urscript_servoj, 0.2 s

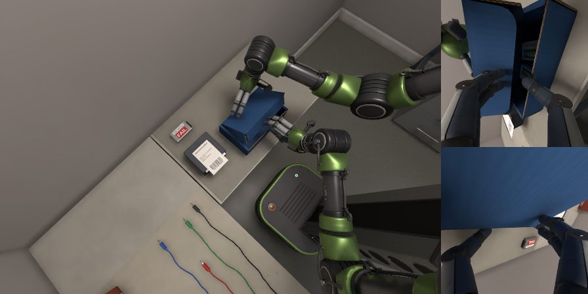R joints -19 21 80 -4 -94 -91, 567 22 97, -10 58 -81, -34 74 58, 79, tips 0 -48 145, 12 48 147, -12 48 146. L joints -50 -17 116 -17 -84 47, 422 9 110, 89 -4 -46, -46 2 -89, 28, tips 0 21 145, 12 -24 148, -12 -24 148. Torso joints 738. Base. Camera 353 338 847, 21 -19 -96, -75 -66 -3
servoj([-0.3298, 0.3613, 1.4024, -0.0760, -1.6382, -1.5866]) # right
rq_move(96) # right
set_thumb([0.000, -0.048, 0.145]) # right
set_index([0.012, 0.048, 0.147]) # right
set_middle([-0.012, 0.048, 0.146]) # right
servoj([-0.8645, -0.2996, 2.0317, -0.2889, -1.4603, 0.8140]) # left
rq_move(199) # left
set_thumb([0.000, 0.021, 0.145]) # left
set_index([0.012, -0.024, 0.148]) # left
set_middle([-0.012, -0.024, 0.148]) # left
set_torso([0.738])
set_base([0.000, 0.000, 0.0000])

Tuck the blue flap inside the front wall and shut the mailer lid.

servoj([-0.3587, 0.3350, 1.4387, -0.1352, -1.6074, -1.6241]) # right
set_thumb([0.000, -0.047, 0.145]) # right
servoj([-0.8101, -0.2594, 2.0191, -0.1743, -1.5777, 0.7499]) # left
rq_move(195) # left
set_thumb([0.000, 0.022, 0.145]) # left
set_index([0.012, -0.025, 0.148]) # left
